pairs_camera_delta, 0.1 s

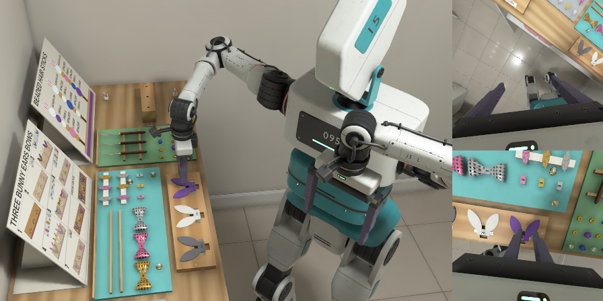R -138 80 1719, -4 76 65, -16 -64 75, 29. L 240 157 1186, -4 76 65, -77 -43 47, 128. Base. Camera 1235, 4 -76 -65

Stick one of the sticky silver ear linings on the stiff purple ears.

R: position x=-53 y=-9 z=+4 rotation rx=+0.2 ry=+0.0 rz=-0.1 | L: position x=+0 y=+0 z=+0 | base forward=+0 left=+0 turn_left=+0.0
